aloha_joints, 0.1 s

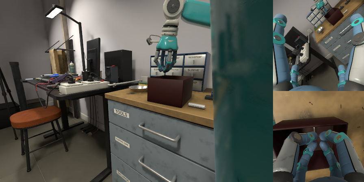R joints -15 93 44 116 93 -101 158, 349 -528 123, 16 -12 -98, -70 -71 -3, 11, tips 0 -12 123, 12 0 123, 0 12 124, -13 0 123. L joints 48 37 1 110 -61 75 -123, 431 127 245, -10 -99 -7, -100 10 2, 126, tips 0 73 123, 73 0 123, 0 -73 123, -73 0 123. Torso joints 249. Head -52 12. Camera 138 -73 133, 61 -77 -21, -78 -62 0
[0.840, 0.646, 0.014, 1.917, -1.070, 1.305, -2.143, 1.00, 0.000, 0.073, 0.123, 0.073, 0.000, 0.123, 0.000, -0.073, 0.123, -0.073, 0.000, 0.123, -0.267, 1.622, 0.765, 2.020, 1.619, -1.765, 2.752, 0.09, 0.000, -0.012, 0.123, 0.012, 0.000, 0.123, 0.000, 0.012, 0.124, -0.013, 0.000, 0.123, 0.249, -0.900, 0.214]

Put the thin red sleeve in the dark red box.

[0.833, 0.644, 0.013, 1.914, -1.071, 1.307, -2.150, 1.00, 0.000, 0.073, 0.123, 0.073, 0.000, 0.123, 0.000, -0.073, 0.123, -0.073, 0.000, 0.123, -0.256, 1.863, 0.568, 1.817, 1.769, -1.552, 2.677, 0.09, 0.000, -0.012, 0.123, 0.012, 0.000, 0.123, 0.000, 0.013, 0.124, -0.013, 0.000, 0.123, 0.251, -0.901, 0.214]
